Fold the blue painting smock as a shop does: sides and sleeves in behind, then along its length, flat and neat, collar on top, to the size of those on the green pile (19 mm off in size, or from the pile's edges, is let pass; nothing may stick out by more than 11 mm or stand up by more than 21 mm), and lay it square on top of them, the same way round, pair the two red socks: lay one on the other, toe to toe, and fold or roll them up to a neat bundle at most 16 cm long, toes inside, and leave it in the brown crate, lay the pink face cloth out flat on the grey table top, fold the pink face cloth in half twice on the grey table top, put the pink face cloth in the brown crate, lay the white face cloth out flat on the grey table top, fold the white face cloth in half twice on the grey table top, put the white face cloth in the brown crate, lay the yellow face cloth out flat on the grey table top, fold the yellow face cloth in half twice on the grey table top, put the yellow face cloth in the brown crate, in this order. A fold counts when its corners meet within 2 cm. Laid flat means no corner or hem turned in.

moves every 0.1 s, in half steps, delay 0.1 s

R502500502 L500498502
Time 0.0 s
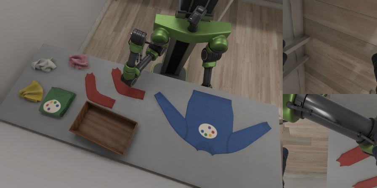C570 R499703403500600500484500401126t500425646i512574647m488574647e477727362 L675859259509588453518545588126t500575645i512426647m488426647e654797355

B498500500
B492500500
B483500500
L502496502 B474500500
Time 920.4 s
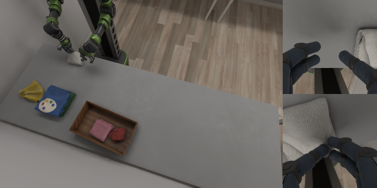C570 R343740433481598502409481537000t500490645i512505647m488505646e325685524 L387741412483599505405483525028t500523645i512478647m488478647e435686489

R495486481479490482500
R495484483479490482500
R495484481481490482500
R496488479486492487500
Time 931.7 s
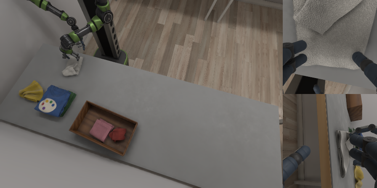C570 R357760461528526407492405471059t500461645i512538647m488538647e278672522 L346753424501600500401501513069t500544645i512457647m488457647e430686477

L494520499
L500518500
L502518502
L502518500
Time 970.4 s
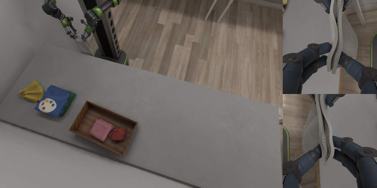C570 R357725460538572442476447419003t500487648i512507648m488508648e319663562 L380725453436572472524553581002t500513647i512494647m488492647e467663519

R500540498517500495500 L498540498515500494500i500506498
R500540498515500494500 L498540498515500494500
R499538496515500494500 L499538496515500494500
R497536493515500496500 L499536494515500494500
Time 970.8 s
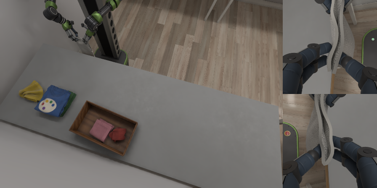C570 R358732459540576449475456414003t500487648i512507648m488508648e323666557 L380732453438576479525545586002t500513647i512495647m488492648e461666516

R497534491515500496500 L497534491515500494500
R497532491515500496500 L497534491515500496500
R497532493515500494500 L497532493515500496500
R497532491515500494500 L497532491515500494500
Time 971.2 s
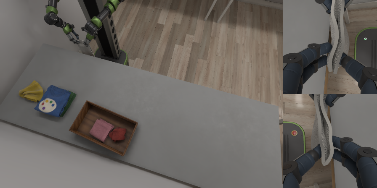C570 R357739458542579456474465410003t500487648i512507648m488508648e325670551 L379739452441579486526536590002t500513647i512495647m488492648e456670513

R497532493517500497500 L499532494515500494500
R497532491515500496500 L498532489515500494500
R494528485511500498500 L496528485511500496500
R494526477507500497500 L492524476507500497500
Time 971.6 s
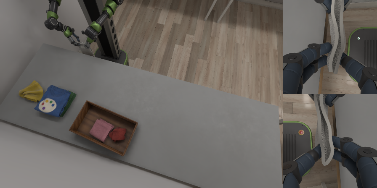C570 R357746457545582465473475407003t500487648i512507648m488507648e327673542 L379746450443582494527525593002t500513647i512495647m488492648e450673506

R491522472506500499500 L491522472504500499500
R491522470 L491522470504500499500
R491520470504500501500 L491522470
R491520470 L491520470502500498500
